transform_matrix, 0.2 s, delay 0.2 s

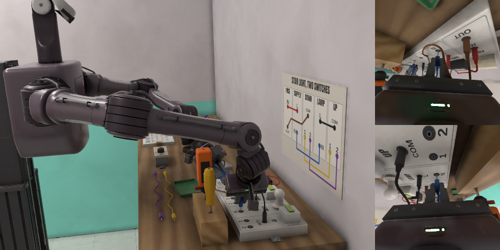R 593 -226 69, 1 64 -77, -100 1 0, 11. L 587 -69 68, 46 -54 -71, 76 65 0, 10. Base. Camera 337 -1224 546, 11 97 -23, 99 -12 -5
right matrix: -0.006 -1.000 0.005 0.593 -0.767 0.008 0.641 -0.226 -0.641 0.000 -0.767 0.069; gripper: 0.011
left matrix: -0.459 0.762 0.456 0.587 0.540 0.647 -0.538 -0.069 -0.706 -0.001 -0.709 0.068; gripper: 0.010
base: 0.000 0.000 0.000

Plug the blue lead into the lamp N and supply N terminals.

right matrix: -0.006 -1.000 0.006 0.593 -0.770 0.008 0.638 -0.226 -0.638 -0.001 -0.770 0.062; gripper: 0.000
left matrix: -0.459 0.762 0.456 0.586 0.538 0.647 -0.540 -0.069 -0.706 -0.003 -0.708 0.062; gripper: 0.000
